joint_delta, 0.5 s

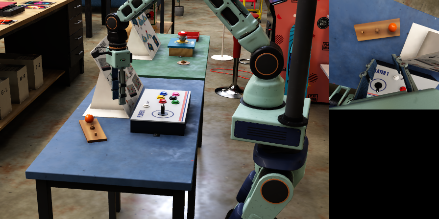R joints -8 37 -13 92 10 52 -55, 563 -16 983, -1 0 -100, 71 -70 -1, 56. Torso joints 409. Base. Camera -147 1534 1579, 30 -88 -36, -94 -33 2

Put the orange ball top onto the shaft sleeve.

R517668531225499597390501 B500500500
